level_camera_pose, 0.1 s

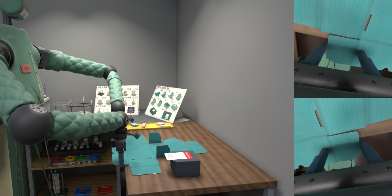R -137 487 1130, -1 100 5, 16 5 -99, 78. L -179 488 1407, 0 100 -4, 15 -4 -99, 78. Base. Camera 503, 0 15 99, 100 2 0
R466622533499600505516505401078 L455622602500600496515496401078 B500500500

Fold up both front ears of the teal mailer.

R465621534 L455621601501600496515496401078
